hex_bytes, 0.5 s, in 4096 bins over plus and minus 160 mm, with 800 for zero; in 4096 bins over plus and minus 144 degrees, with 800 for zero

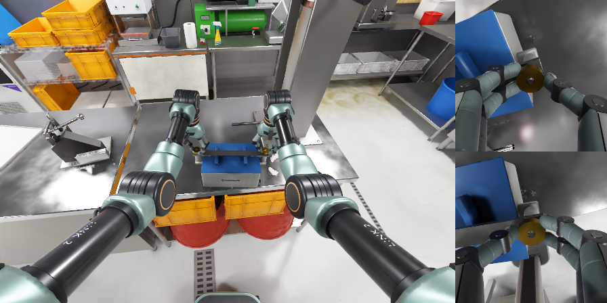R 157 587 515, 0 100 0, 99 0 -14, 23, tips 0 -21 145, 12 17 146, -12 19 147. L -130 588 519, 0 100 0, -93 0 37, 22, tips 0 21 145, 12 -19 147, -12 -18 147. Base. Head 0 49. Camera 753, 0 76 65, 100 0 0

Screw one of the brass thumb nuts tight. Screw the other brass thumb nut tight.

808803801803802B19F028008008008008008008008008007FA7F07FC801801B18F09800800800800800800800800800800800800800800
